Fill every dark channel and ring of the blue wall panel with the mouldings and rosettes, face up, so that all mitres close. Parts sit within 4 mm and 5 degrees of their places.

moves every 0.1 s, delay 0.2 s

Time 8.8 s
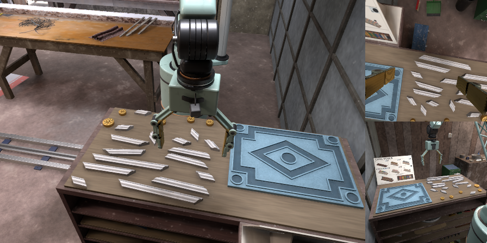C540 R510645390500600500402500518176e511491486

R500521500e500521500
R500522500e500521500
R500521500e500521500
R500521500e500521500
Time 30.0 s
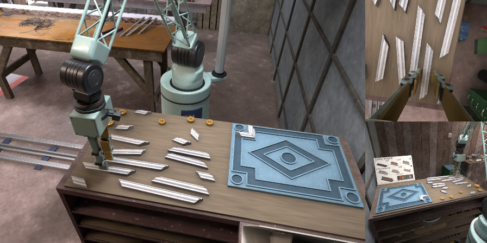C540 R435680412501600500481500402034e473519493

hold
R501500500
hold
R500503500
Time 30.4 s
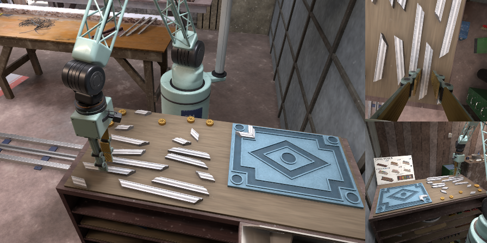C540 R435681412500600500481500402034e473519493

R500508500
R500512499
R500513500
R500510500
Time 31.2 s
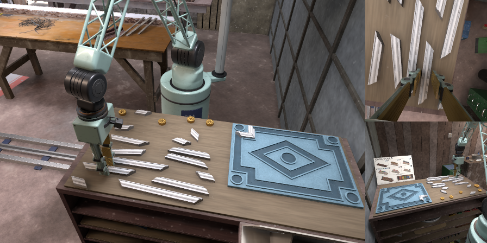C540 R435686411500600500481500402034e472521490

hold
hold
R500500500500500500481
hold
hold
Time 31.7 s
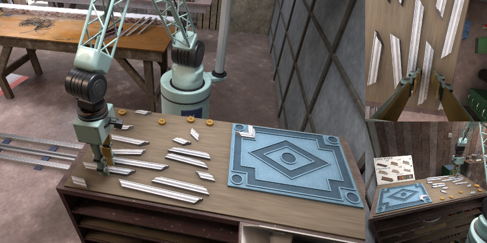C540 R435687411500600500481500402034e472521490

hold
hold
hold
R500497500
R500493500
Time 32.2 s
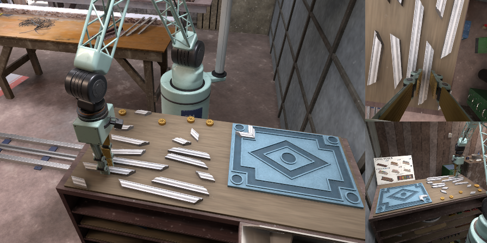C540 R435687412500600500481500402024e472521490

R502485500500499500500
R504476500500498500500
R515471503500495500500
R532472507501489500500
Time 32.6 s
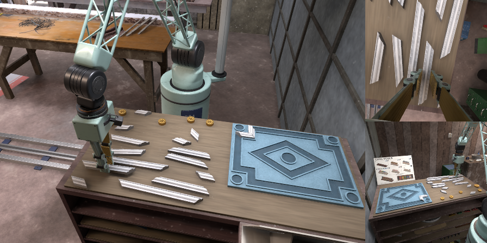C540 R436683411500600500482500402024e473520491

R547479509501483500500
R555487511501480500500
R558495512501479499500
R558500511501479498500
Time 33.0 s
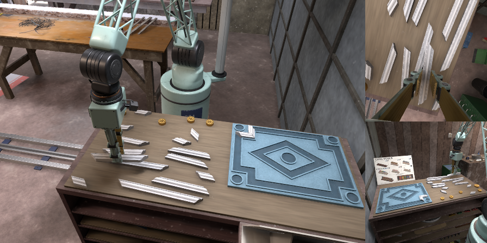C540 R450672414498600499500499400024e482514499

R558500511501479498500
R559500511501478498500
R560500512501478498500
R559501512501479497500
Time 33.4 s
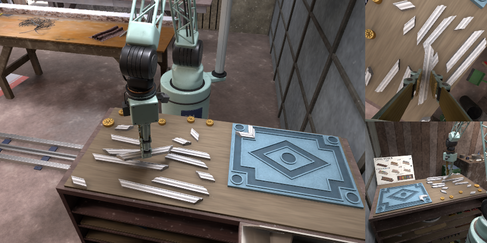C540 R474672419498600500530500405024e494509504

R558500512501479497500
R558500512501478497500
R559500511501479498500
R559501511501479498500
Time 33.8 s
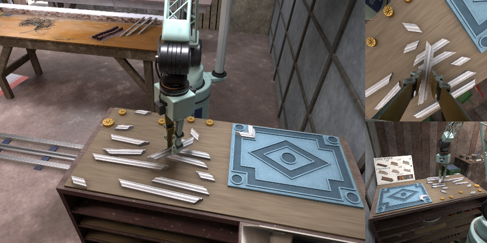C540 R498672423498600500558501418024e506506508

R559500511501479497500
R558500511501478497500
R558500511501478497500
R559500512501478497500
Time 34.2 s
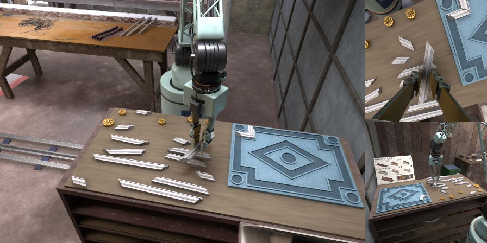C540 R523672428498600500580502440024e516505511

R557502511501480498500
R554505510501481498500
R544510508501484497500
R530515505501489497500
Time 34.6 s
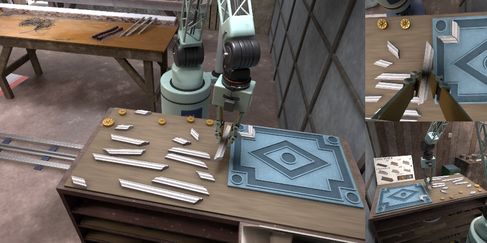C540 R549672433497600500595503469024e529505513

R516515503500494497500
R507511501
R501506500
hold
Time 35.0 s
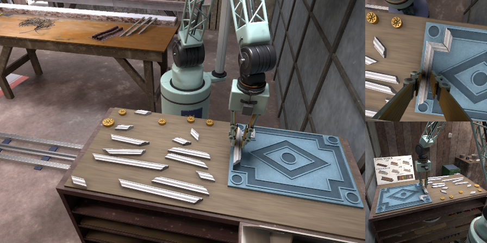C540 R558678434499600500598501480024e533506510

hold
hold
hold
R500502500
R501504500
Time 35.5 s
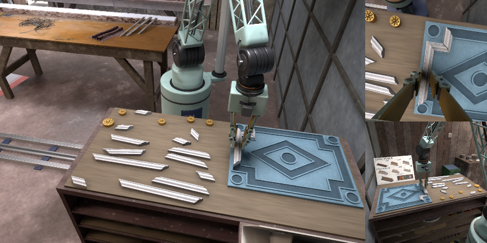C540 R557679434500600500598500480024e533507510

R501506500
R501506500
R501506500
R501505501
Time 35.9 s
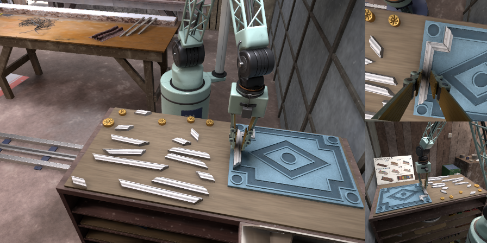C540 R558680434500600500598500480024e534507509

R500505501
R500506501
R500506500
hold
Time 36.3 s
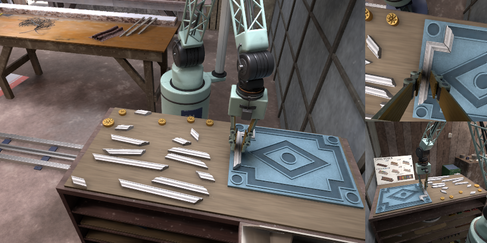C540 R558683434500600500598500480024e534508507

hold
R500501500500500500510
R500501500500500500509
hold
R500500500
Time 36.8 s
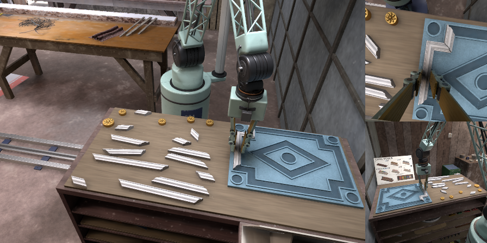C540 R558684434500600500598500480024e535508506

R500499500
R500496500
R499490500
R496481501500501500500
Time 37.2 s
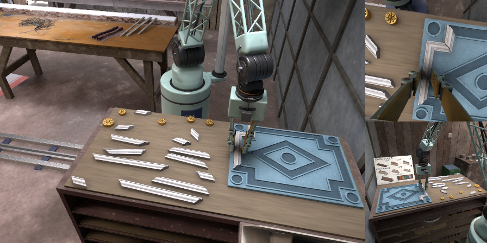C540 R558684434500600500598500480033e535508506

R490475503500504500500
R475476508500510500500
R459482512500515500500
R448490515501518500500
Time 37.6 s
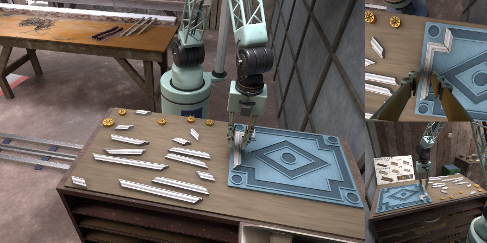C540 R556677435500600500597500478033e532506512

R445495516501519501500
R443500516501520501500
R443500517501520502500
R444501516501520502500
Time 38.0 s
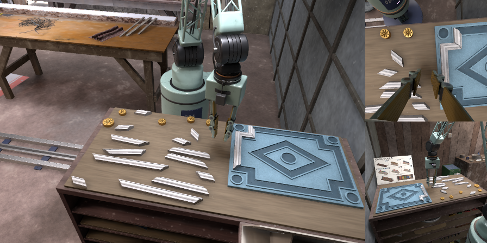C540 R534672441501600500588499452033e519500522

R445501516501520503500
R443500517501520503500
R443500517501520503500
R443500516501520503500
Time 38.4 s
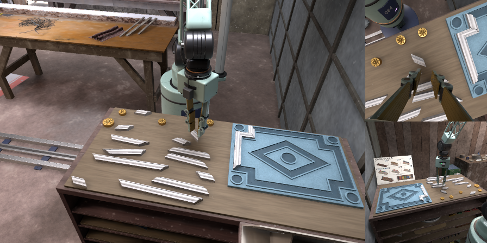C540 R512672448502600500571498429033e510499527

R444500517501520503500
R444500517501520503500
R443501516501520503500
R444501516501520503500
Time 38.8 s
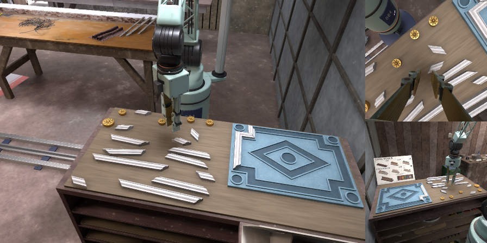C540 R492672455503600499551498414033e504498531

R444501516501520503500
R443500517502520503500
R443502516502520503500
R448506515502519503500
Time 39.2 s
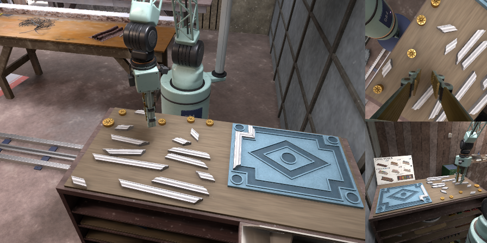C540 R469672462503600499524498403033e495498534

R454511514501517504500
R468518509501511504500
R482521505501506503500
R493517502
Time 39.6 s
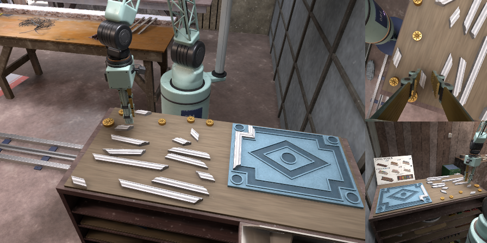C540 R447674468503600499497499400033e486499533

R497509501
R500503500
hold
hold
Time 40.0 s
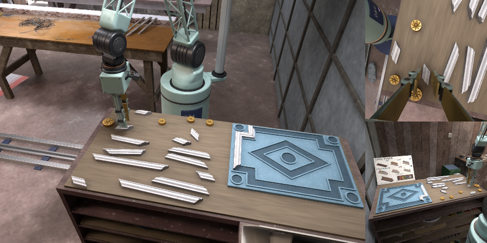C540 R443680470501600500492500400033e481501529

hold
hold
R500505500
R500510500
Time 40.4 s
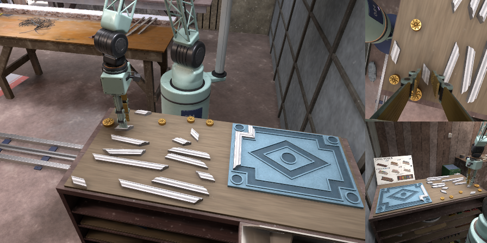C540 R443681470500600500492500400033e481501529

R500513500
R500512500
R500509500
R500506500
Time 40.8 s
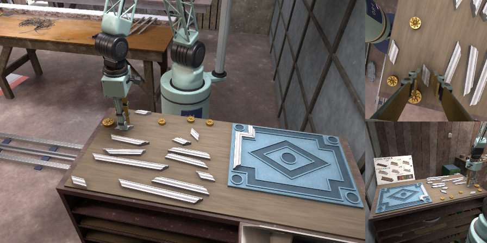C540 R443684470500600500492500400033e480502526

hold
hold
hold
R500500500500500500482
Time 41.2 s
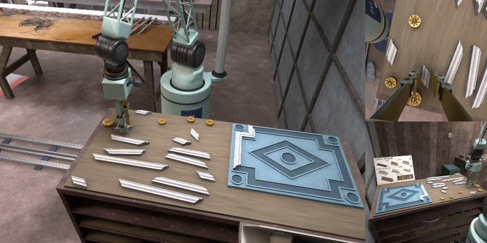C540 R443687469500600500492500400033e478503524

hold
hold
hold
hold
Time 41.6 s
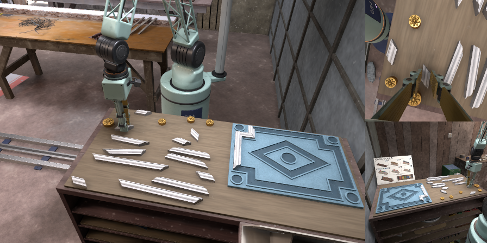C540 R443687469500600500492500400024e478503524

hold
R500499500
R500496500
R500490500
R502481499
R507473497
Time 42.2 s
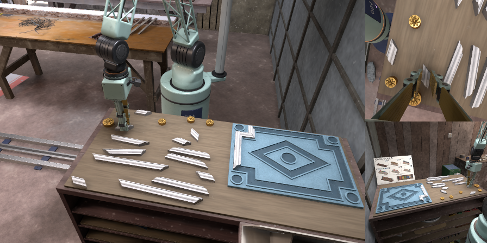C540 R443686469500600500492500400024e479503525

R521472490
R535475482500501500500
R547484476
R552492475500502499500
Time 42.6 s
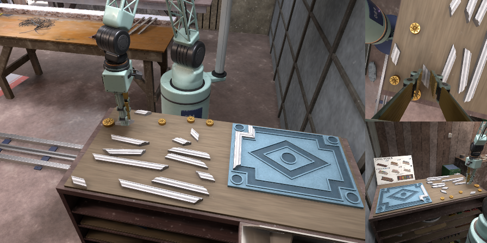C540 R448675467499600500492500400024e488499532

R553499474
R553500475500501497500
R553501475499501496500
R553501474499502496500
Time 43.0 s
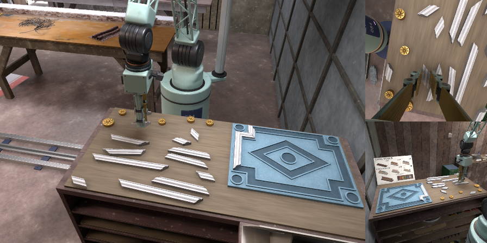C540 R466672458497600501489500401024e496499530

R553501474
R553501474499501497500
R554501474499501497500
R554501475499502497500
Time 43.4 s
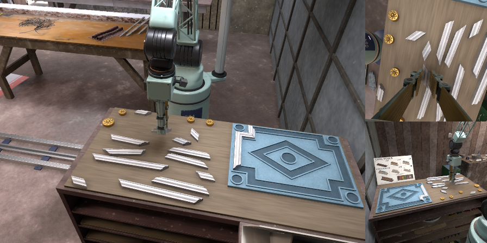C540 R487672447498600501487501401024e503500524

R553501474
R553501474499501497500
R554501474499501497500
R554502474499502498500
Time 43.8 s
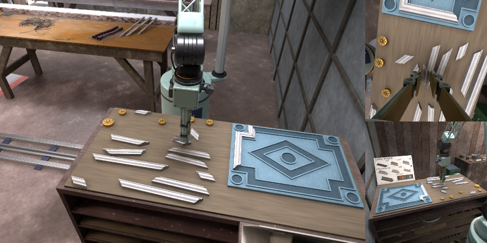C540 R509672436498600501485500401024e511502517

R553502474499502498500
R553502474
R553501474500501497500
R553501474499502497500
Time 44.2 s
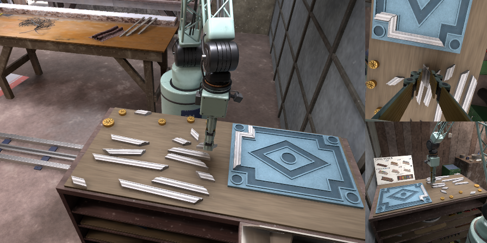C540 R533672424498600500483500402024e523507507

R550504475
R545507478499501498500
R533513483
R521517490
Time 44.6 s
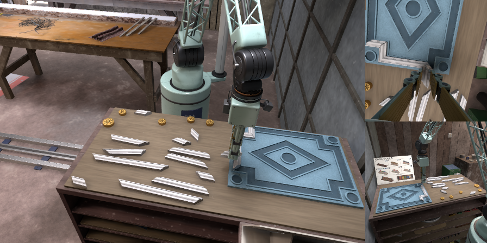C540 R551672415498600501481500402024e531511501

R510515495
R503509498
R500503500
hold
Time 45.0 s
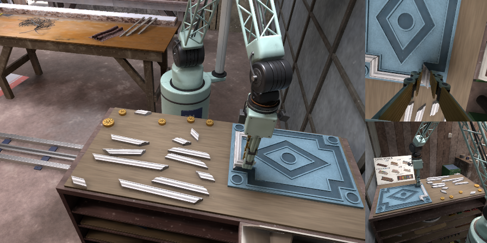C540 R561678410499600501480501402024e536515494

hold
hold
R500501500
R500503500
R500505500
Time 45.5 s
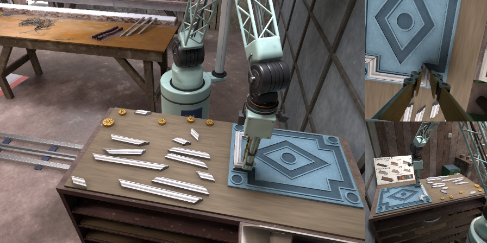C540 R561678410500600500480500402024e536515494

R500506500
R500506500
R499506501
R499506501
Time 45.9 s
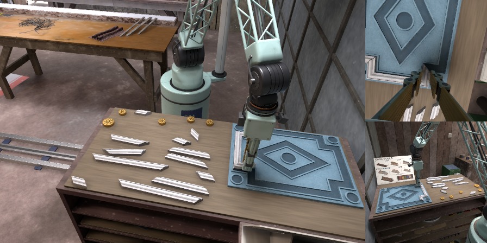C540 R561680410500600500480500402024e536516493

R499506501
R500506500
R500505500
R500503500
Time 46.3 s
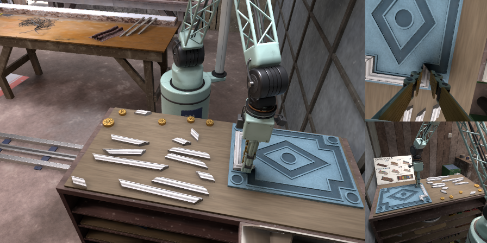C540 R561683410500600500480500402024e537516492

R500501500
hold
hold
R500501500500500500510
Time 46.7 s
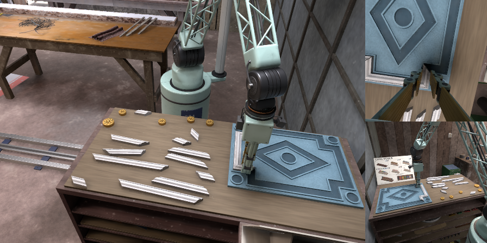C540 R561684410500600500480500402024e537517491

hold
hold
hold
R500499500
R500495500
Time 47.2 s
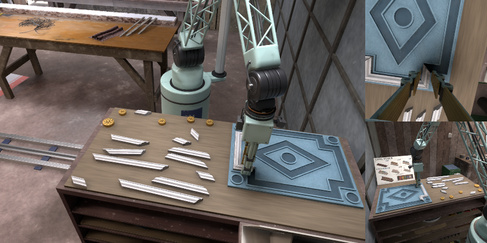C540 R561684410500600500480500402034e537517491

R499488501
R498480503500501500500
R492476509500504500500
R482477519500510500500
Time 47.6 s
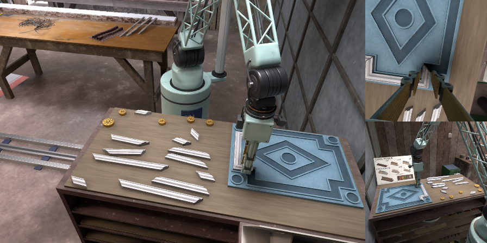C540 R561681411500600500480500402034e536515494

R472483530500514500500
R466491536501517500500
R464497538501518500500
R464499538501518501500
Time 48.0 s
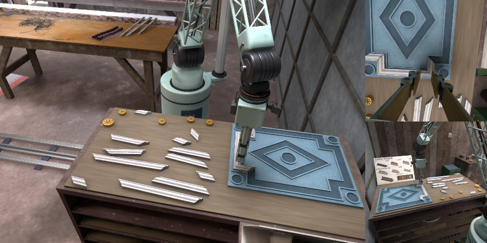C540 R554673418500600499469499405034e531509503

R464499538501518501500
R464500538502518501500
R464501538502518501500
R464501538502518502500
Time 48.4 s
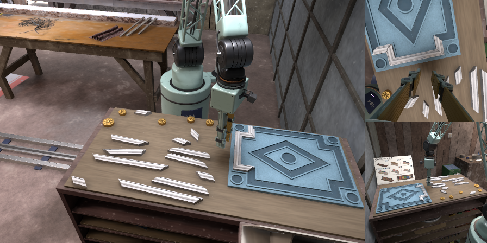C540 R538672435501600498442499418034e522502519

R465503537502517502500
R468508534502516501500
R474514528502513501500
R483518518502508502500
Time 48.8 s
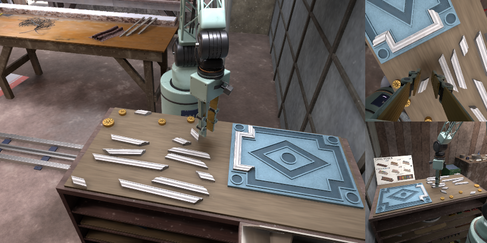C540 R526672449501600499426500433034e517499527

R492518509501504502500
R497513503
R499507500
hold
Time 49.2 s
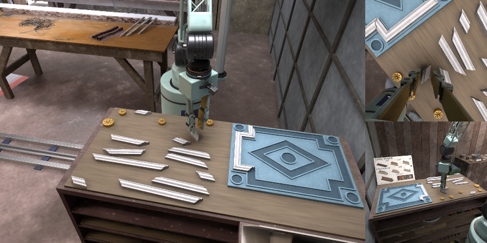C540 R518680458501600499417501444034e514499526

hold
hold
R500505500
R500511500
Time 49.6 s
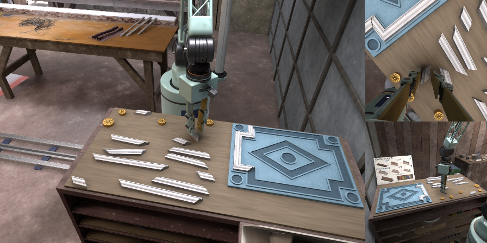C540 R518681458500600500417500444034e514499525

R500513500
R500511501
R500508500
R500506500
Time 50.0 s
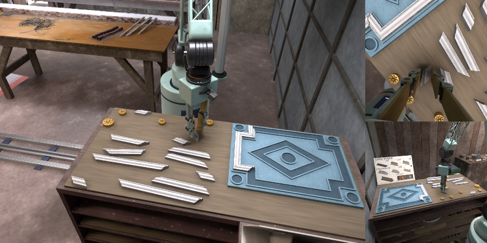C540 R518684457500600500417500444034e515500522

hold
hold
hold
hold
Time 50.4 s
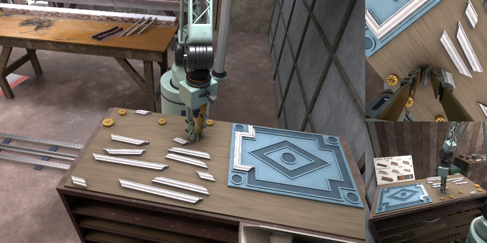C540 R518687458500600500417500444034e515501519

R500500499500500500481
hold
hold
hold
hold
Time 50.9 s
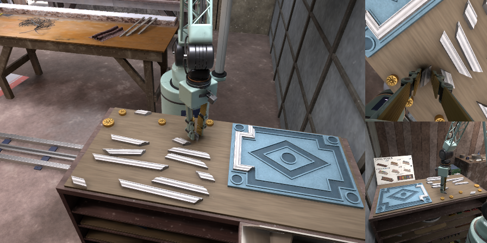C540 R518687457500600500417500444024e515501519

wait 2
R500496501
R500490501
R502480499500501500500
R505473494500503500500
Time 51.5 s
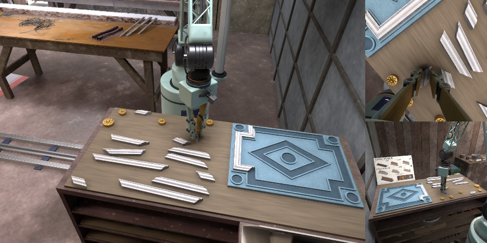C540 R518686457500600500417500444024e515501520

R515472482501507500500
R526476469501512500500
R535486460501516500500
R538493456500517500500
